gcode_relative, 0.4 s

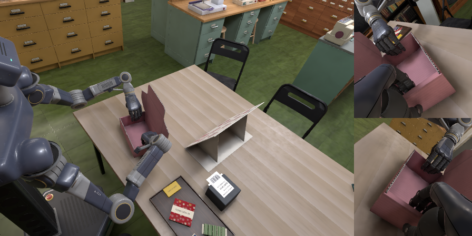R 504 -91 57, 1 13 -99, 7 99 13, 22, tips 15 25 124, 23 63 126, 4 62 125, -13 61 122, -28 62 110. L 521 139 56, -2 -14 -99, 8 99 -14, 21, tips 14 -27 124, 19 -63 125, 4 -64 125, -13 -64 122, -28 -65 110. Base. Camera 197 -702 992, 43 55 -71, 85 -52 11

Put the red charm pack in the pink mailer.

T1 G91 G1 X0.3 Y1.7 Z5.7 A0.0 B0.0 C0.0 S32.9
T1 M100 (thumb) 0.0 -1.2 0.5
T1 M100 (index) -1.4 2.3 -0.1
T1 M100 (middle) 0.0 4.3 0.0
T1 M100 (ring) 0.0 7.6 0.0
T1 M100 (little) 0.4 6.7 -0.4
T2 G91 G1 X0.1 Y3.5 Z6.1 A0.1 B-0.2 C0.3 S31.2
T2 M100 (thumb) 0.9 2.3 0.3
T2 M100 (index) 1.2 -3.0 0.0
T2 M100 (middle) 0.0 -2.9 0.0
T2 M100 (ring) 0.3 -4.0 0.1
T2 M100 (little) 1.1 -4.7 0.0
